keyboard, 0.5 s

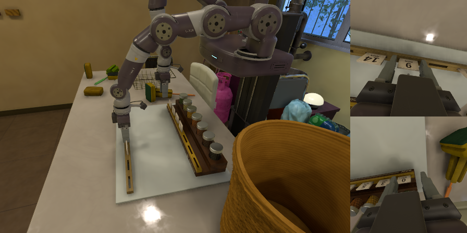R -47 460 965, 0 100 -1, -24 1 97, 59. L -201 539 682, 0 100 -1, -25 1 97, 59. Base. Camera 582, 2 54 84, 100 -3 0

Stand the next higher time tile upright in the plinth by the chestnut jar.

L> r1 x13
